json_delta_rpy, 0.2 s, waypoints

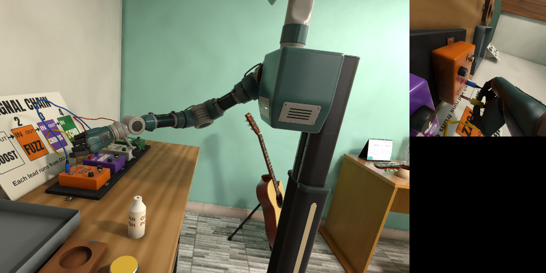R 718 19 104, 91 5 -41, -6 100 0, 2, tips 18 34 106, 19 58 108, 6 45 63, -10 43 56, -22 42 51. Base. Camera 290 716 399, -1 -97 -26, -99 -2 12

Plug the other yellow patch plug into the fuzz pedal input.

{"arm": {"position": {"x": 0.0, "y": 0.0, "z": -10.0}, "rotation": {"roll": 0.3, "pitch": 0.9, "yaw": -0.2}, "grip": 0.00, "thumb": {"thumb_x": 0.8, "thumb_y": 5.8, "thumb_z": -2.5}, "index": {"index_x": 0.6, "index_y": -5.4, "index_z": -2.2}, "middle": {"middle_x": 0.0, "middle_y": 0.0, "middle_z": -0.1}, "ring": {"ring_x": 0.5, "ring_y": -1.2, "ring_z": 1.0}, "little": {"little_x": 0.6, "little_y": -0.7, "little_z": 0.2}}, "base": {"forward": -0.1, "left": 0.6, "turn_left": 0.0}}
